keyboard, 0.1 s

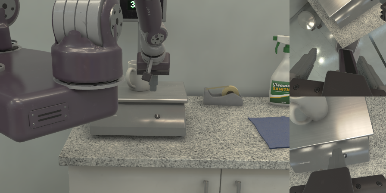R 30 365 1322, 2 84 54, 100 0 -3, 0. L -183 179 1284, 0 100 0, 69 0 -72, 94. Camera 527, 0 29 96, 100 -1 0

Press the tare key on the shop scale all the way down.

R> d2 f17 s3
